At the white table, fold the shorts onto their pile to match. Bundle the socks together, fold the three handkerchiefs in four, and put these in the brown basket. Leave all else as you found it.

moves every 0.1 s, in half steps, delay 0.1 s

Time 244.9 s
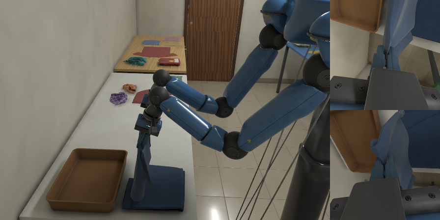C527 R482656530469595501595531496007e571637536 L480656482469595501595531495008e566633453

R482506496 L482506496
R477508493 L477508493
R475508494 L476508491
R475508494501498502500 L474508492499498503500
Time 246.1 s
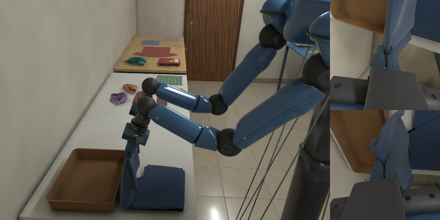C527 R469665527466594501594534497007e564633535 L467665478466594501594534496008e560629452

R517530500500500506500 L518532498499500504500
R520534502 L519534500500500506500
R520536502499500504500 L519534500500500506500
R517536500500500506500 L519536500500500506500
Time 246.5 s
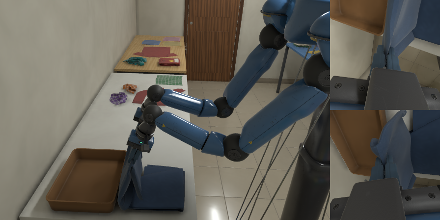C527 R473673527463593500593537497007e570637535 L471673478462593501593538496008e566633450

R519536500500502506500 L518536498500500506500
R521534499500502506500 L518534498500500506500
R522534501500500506500 L521534499500500506500
R523532500501500508500 L525532500498500507500
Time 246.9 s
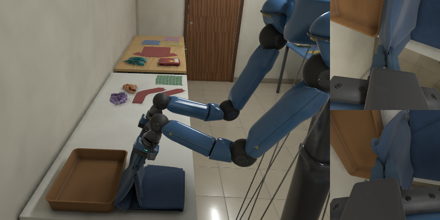C527 R477681526459591500591541496007e578641536 L475681478458591501591542497008e572638448

R525530500501500510500 L525530500499500509500
R525528500501500510500 L525528500499500511500
R525528500501500510500 L525526498499500511500
R525526500501500510500 L525526498501500510500
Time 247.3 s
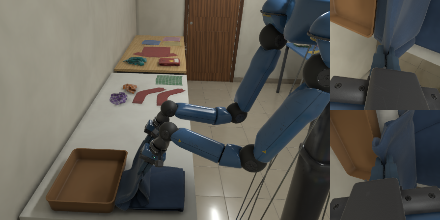C527 R482688526452588501588548497007e587644536 L480688478452588500588548496008e581642446

R523524500499500511500 L523526499501500510500
R523524500499500511500 L523524499499500511500
R523524500501500508500 L523524499499500509500
R522522501501500508500 L521522499501500508500
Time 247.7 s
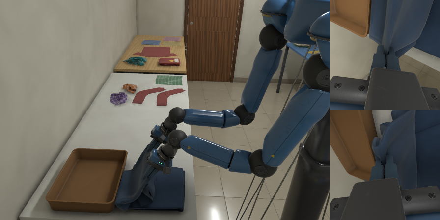C527 R487694526446584501584554497007e597647538 L485694478445584501584555496008e589645444

R520522502501500508500 L521520499501500508500
R519520500501500508500 L519520500499500509500
R519518500501502508500 L519518500499500509500
R519518500500502506500 L518518498500500506500
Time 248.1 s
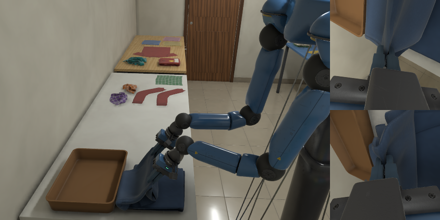C527 R491698526441581501580559497007e604648538 L490699478440580501580560496008e595647441

R519518500500500506500 L516518499500500506500
R517518500500500506500 L516518499500500506500
R515516501500500506500 L517516500500500506500
R511510501
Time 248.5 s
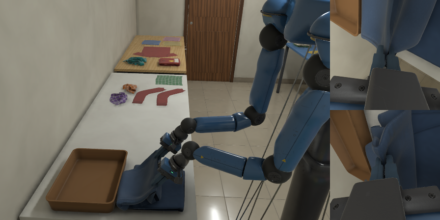C527 R495703526437578501578563497007e610649539 L494703478437577501577563497008e600648439

R504502499501500502500 L504502499
R500500500
hold
hold
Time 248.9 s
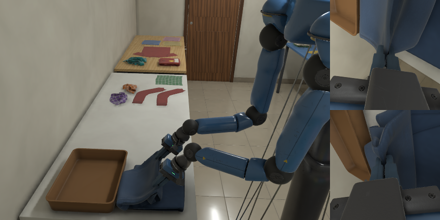C527 R496703526436577501577564497007e612649540 L495703478436577501577564497008e602648439

hold
hold
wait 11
L502500499
R509504501499500503500 L508504499499500504500
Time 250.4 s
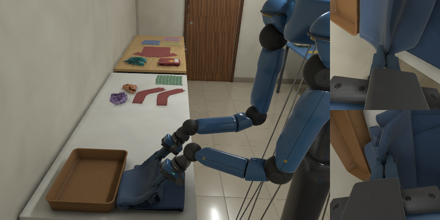C527 R496703526436577501577564497007e612649540 L494703478436577501577564497008e602648439

R517508500499500504500 L515508499500500506500
R521510499500500506500 L521510499500500506500
R521510499501500508500 L523510499500500506500
R523512500501500508500 L523512499500500506500
